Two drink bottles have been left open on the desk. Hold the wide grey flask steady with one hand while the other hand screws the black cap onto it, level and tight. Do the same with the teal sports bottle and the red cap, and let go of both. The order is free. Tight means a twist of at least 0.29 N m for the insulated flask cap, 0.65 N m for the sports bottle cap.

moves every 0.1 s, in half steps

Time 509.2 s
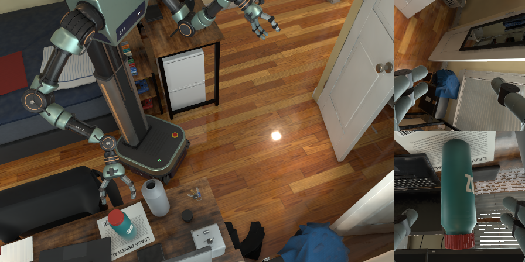C556 R402796366516557420598500519106t500438645i512561646m488560646e330720440 L566713521569563464539426445079t500549645i512453647m488452647e476733566

R501470492490506496500t500510500i500491500m500491500
R503442478481510493500t500513500i500487500m500488500
R511414469471512489500i500488500m500488500
R518394464464516486500t500506500i500495500m500495500
R530382466462518484500t500504500i500495500m500495500
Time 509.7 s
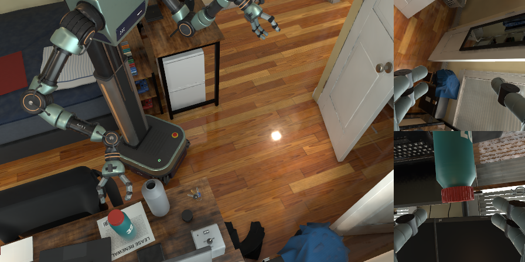C556 R405775358510536407599494509080t500451645i512548646m488548646e331718436 L566713521569563464539426445079t500549645i512453647m488452647e476733566

R539384472468518487500t500504500i500495500m500495500
R554398476480516497500t500497500i500496500m500496500
R568418478497516508500t500507500i500489500m500489500
R576450482514510514500t500499500i500499500m500499500
R583484489528500517500t500509500i500494500m500494500
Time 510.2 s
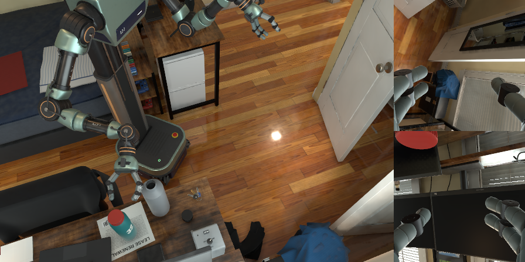C556 R422755351497532405600499497069t500454645i512540646m488540647e346726433 L566713521569563464539426445079t500549645i512453647m488452647e476733566

R594506495538490518500t500501500i500504500m500504500
R604518498542482517500t500501500
R611528503545476513500t500498500
R614538512545474509500t500498500
R609552517544476503500
